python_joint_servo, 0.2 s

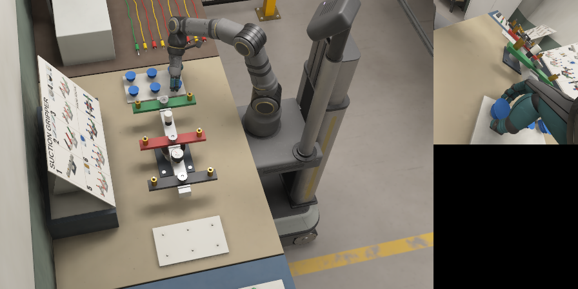R joints 21 12 -27 107 39 83 -127, 351 -166 860, 0 0 -100, 41 91 0, 42, tips 12 12 104, 20 67 106, 6 66 105. Torso joints 390. Base. Camera 602 1211 2491, -17 -54 -82, -97 23 5
arm.servo_j([0.375, 0.211, -0.470, 1.863, 0.681, 1.446, -2.211])
arm.gripper.move(0.042)
arm.move_thumb(0.012, 0.012, 0.104)
arm.move_index(0.020, 0.067, 0.106)
arm.move_middle(0.006, 0.066, 0.105)
torso.move(0.390)
base.move(0.000, 0.000, 0.000)

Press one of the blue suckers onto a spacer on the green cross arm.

arm.servo_j([0.377, 0.218, -0.468, 1.877, 0.685, 1.430, -2.225])
arm.gripper.move(0.034)
arm.move_thumb(0.012, 0.016, 0.105)
arm.move_index(0.020, 0.062, 0.106)
arm.move_middle(0.006, 0.061, 0.105)
